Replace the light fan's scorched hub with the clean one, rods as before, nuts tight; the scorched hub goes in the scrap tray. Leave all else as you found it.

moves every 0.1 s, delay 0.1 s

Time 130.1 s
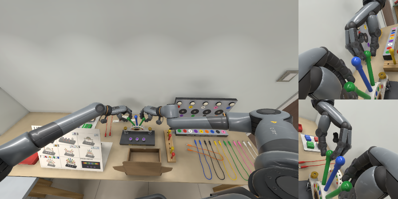C542 R492638358463593502430471565013t517532623i525562624m506560624r487541565e601573301 L464638357537593500427529438013t517468623i525439625m506440624r487459564e388581268

Rt504528488i499484494m500486494r500500497 Li499517494m500513494r500500497
Rt504526489r500500497
R502496500 L498495500t504473489i499516494m500512495r500500497
R503492500r500500497 L495487500t504474490
R505488499t504525490i499485495m500487494 L492478499t504475491i499515495m500511496r500499497
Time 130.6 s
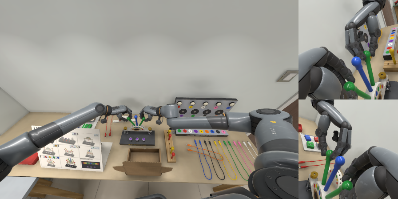C542 R492637358463593502430471565012t516532623i525562624m506560624r487541561e602571301 L463637357537593500427529438012t516469623i525439625m506440624r487459560e387579267

R506485499t504524490i499486495r500501497 L491471498500501500500t503477491i499514495m500510495
R509481499t504524491m500488495 L504476489500503502500t503478492m500510496r500499498
R512480499500499499500t503523491r500501498 L525490477501506505500t503479493i499513496m500509496r500499498
R518490500500496497500r500501499 L538501470501507507500t503480493
R525505502500493494500 L542503468502508507500r500499499
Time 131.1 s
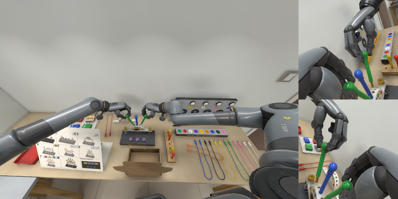C542 R497628358464593502429471564012t516532623i525562624m506560624r487542557e606560300 L468627351532595499422526442013t516469623i525439625m506440624r487458557e385574266

R528516503501491493500 L544505468502508507500t503481493i499512495m500508496e506498511
R529519504501490493500t504525490i499484495m500487494 L545507470501508507500t503482494i499512496
R530519504501490492500t503524491i499485495m500488495r500501499 L546510474501508507500t503481493i499512495
R530518504501491492500t504525490i499484494m500487494 L547514480502507507500i499512496
R531520503501491492500t504528488i499483493m500486493 L549518485502506506500t503479493
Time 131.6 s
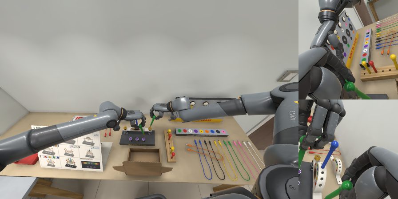C542 R513637360477597500416480550012t516532623i525562625m506560624r486543556e601543304 L492632335518598498412515455013t517469623i525439625m506440624r486457556e392578275

R531520503501490492500t504526490i499484494m500487494 L549520490501506505500t503477492i499513495m500509496
R531519503501490491500t503520493i499487496m500490496 L549522493501506505500t504473489i499516494m500511495
R530519503501490491500t503522492i499487495m500489495 L549523494502506505500t504470487i499518493m500513494
R527518502501491493500t503520493m500490496 L548522494502506505500t505467485i498519492m500515493
R524516502501492494500i499488496e496504504 L548521494502506505500
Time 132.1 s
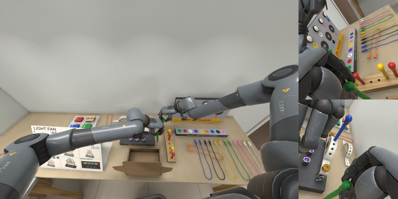C542 R530647362492600499406492534013t516532623i525562625m506560624r486543556e594538308 L518643330508600498406507466012t516468623i525439625m506440624r486457556e414588287

R520515501501493494500e500509502 L544521495501505505500t505468486
R517515501500495495500t503522492i499487495e500510502 L538519495501504504500t505469486m500514493
R511515500500497497500e500511502 L527518496501503502500t505470488i499518493m500513494
R504513500e501511501 L514518498501502501500t505472488i499517493
R500509499m500489495e502510500 L504514499t504473489m500512494
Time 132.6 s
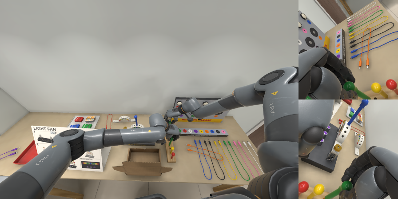C542 R539656362500600500403500524013t516532623i525562624m506560624r486543556e593543309 L537655328500600499404500474012t516468623i525439625m506440624r486457556e432592291

Rt503523491i499486495 Lt504477492i499515495m500510496
L500501500t503483494i499512496m500507497
Lt503483495i499511496
hold
L500499500t503482494i499512496
